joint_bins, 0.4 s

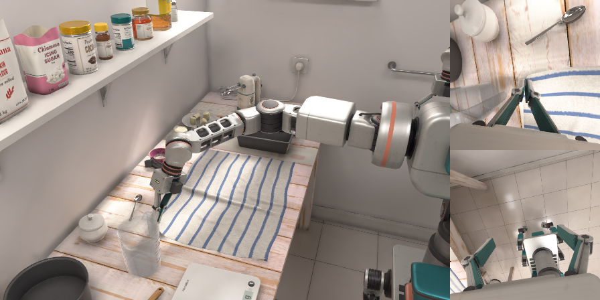R joints 123 0 -94 84 -101 107 -131, 489 75 996, 0 0 -100, 0 -100 0, 144. L joints 99 83 96 60 -70 -73 -55, -227 946 844, -29 25 -92, 87 -33 -37, 3. Torso joints 204. Camera -1096 384 1720, 80 29 -52, 34 -94 -1

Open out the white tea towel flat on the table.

128 128 128 128 128 128 128 255 128 128 129 128 127 130 127 10 128
